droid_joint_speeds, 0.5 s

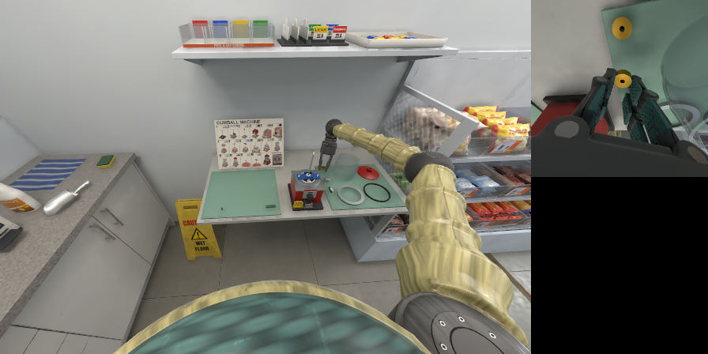R joints 79 52 89 60 100 92 42, 821 -545 75, -26 16 -95, -57 -82 2, 23. Torso joints 769. Base. Head -14 44. Camera 131 -21 761, 70 -17 -70, -24 -97 0

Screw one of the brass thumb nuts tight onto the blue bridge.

[0.10, 0.40, 0.10, 0.80, 0.10, -0.28, 1.49, 0.83, 0.001, 0.000, 0.000, 0.000, 0.00, 0.00]
